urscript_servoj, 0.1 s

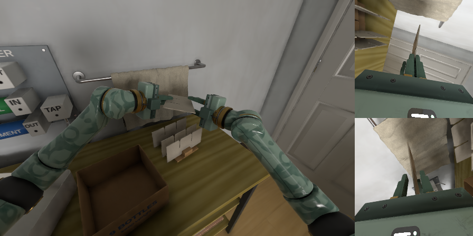R joints 58 22 -33 104 55 -44 -60, 668 -40 272, 73 69 -4, -21 18 -96, 30. L joints 73 27 -42 102 -146 60 87, 672 43 287, 70 -66 -28, 22 -17 96, 2. Torso joints 208. Base. Head 1 33. Camera 215 2 501, 84 2 -54, 2 -100 0
servoj([1.0133, 0.3846, -0.5796, 1.8188, 0.9674, -0.7630, -1.0385]) # right
rq_move(184) # right
servoj([1.2686, 0.4699, -0.7306, 1.7842, -2.5528, 1.0523, 1.5253]) # left
rq_move(250) # left
set_torso([0.208])
set_base([0.000, 0.000, 0.0000])
set_head([0.0188, 0.5735])

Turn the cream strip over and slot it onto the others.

servoj([1.0142, 0.3790, -0.5808, 1.8177, 0.9614, -0.7652, -1.0342]) # right
rq_move(255) # left
set_base([0.000, 0.000, -0.0003])
set_head([0.0176, 0.5751])
